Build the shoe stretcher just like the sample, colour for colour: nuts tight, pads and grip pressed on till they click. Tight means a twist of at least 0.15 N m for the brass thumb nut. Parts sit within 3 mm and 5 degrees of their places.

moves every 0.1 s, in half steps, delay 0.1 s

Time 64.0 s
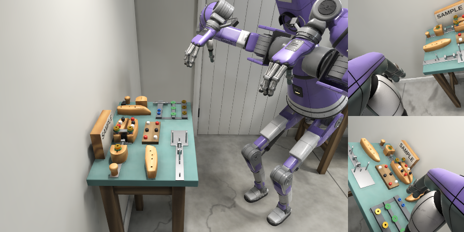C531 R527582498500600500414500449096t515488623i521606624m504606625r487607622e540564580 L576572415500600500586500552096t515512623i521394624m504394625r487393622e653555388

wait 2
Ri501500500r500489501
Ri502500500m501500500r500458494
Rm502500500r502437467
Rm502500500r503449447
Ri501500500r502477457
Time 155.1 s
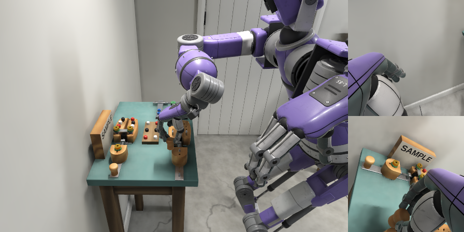C531 R494613409501600503413500549018t515531624i523564625m506563625r490543556e512555472 L542558317501600500598499518096t515512623i521394624m504394625r487393622e624555308

R451498594500518500500e502456573
R452500596500518500500e506482576
R452500596500516500500
R452500596501518502500
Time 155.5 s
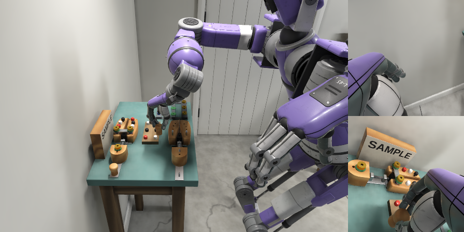C531 R483613429502600502420500560018t515531624i523564625m506563625r490543556e513549488 L542558317501600500598499518096t515512623i521394624m504394625r487393622e624555308

R453500594501518502500
R452500592500516500500
R453500594500516500500
R452500596501518502500
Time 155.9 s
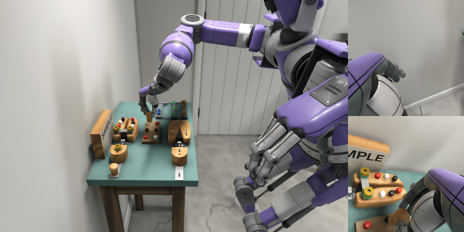C531 R473613450502600502428500570018t515531624i523564625m506563625r490543556e517548502 L542558317501600500598499518096t515512623i521394624m504394625r487393622e624555308

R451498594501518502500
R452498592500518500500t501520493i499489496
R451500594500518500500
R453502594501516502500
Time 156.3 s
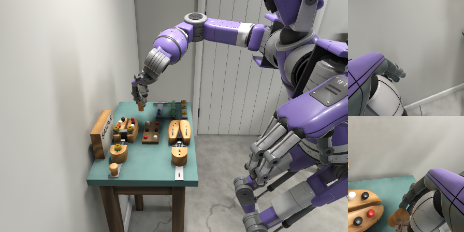C531 R462613470502600501438500579018t515531624i523564625m507563625r490543556e521549510 L542558317501600500598499518096t515512623i521394624m504394625r487393622e624555308

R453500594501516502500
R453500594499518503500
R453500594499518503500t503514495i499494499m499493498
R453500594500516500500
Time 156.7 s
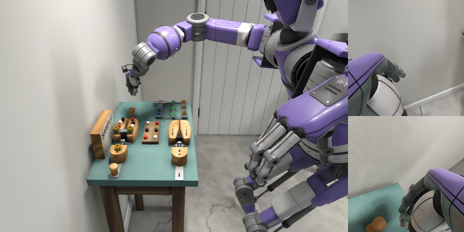C531 R452613490501600501449500586000t515546619i522555622m506556622r490543556e523550515 L542558317501600500598499518096t515512623i521394624m504394625r487393622e624555308

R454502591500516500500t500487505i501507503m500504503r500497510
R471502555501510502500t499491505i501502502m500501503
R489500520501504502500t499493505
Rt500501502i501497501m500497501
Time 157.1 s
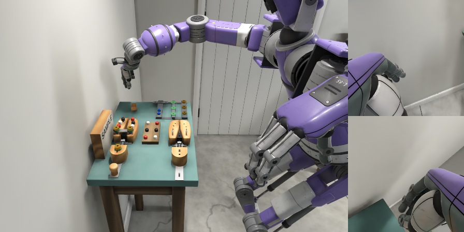C531 R444614506501600500457500590006t515538623i523560625m506557625r490540565e523552514 L542558317501600500598499518096t515512623i521394624m504394625r487393622e624555308

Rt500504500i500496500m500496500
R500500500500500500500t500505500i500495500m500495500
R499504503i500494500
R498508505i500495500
